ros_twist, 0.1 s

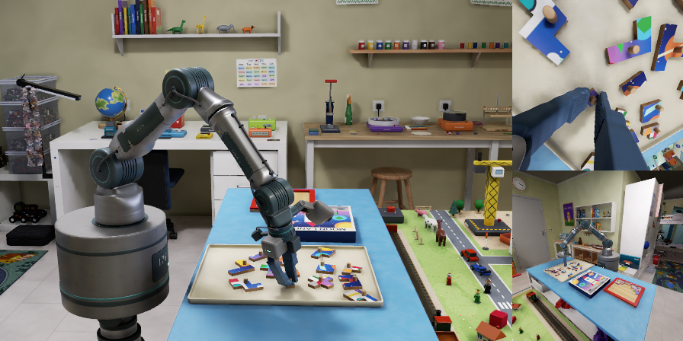R 594 -227 825, 14 23 -96, 51 82 27, 15. Base. Camera 753 -1665 1475, -16 96 -24, 99 17 -1

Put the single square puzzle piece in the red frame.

twist: {linear: {x: 0.001, y: 0.000, z: 0.000}, angular: {x: -0.01, y: 0.04, z: 0.00}}
gripper: {position: 0.009}
cmd_vel: {linear: {x: 0.000, y: 0.000}, angular: {z: 0.00}}
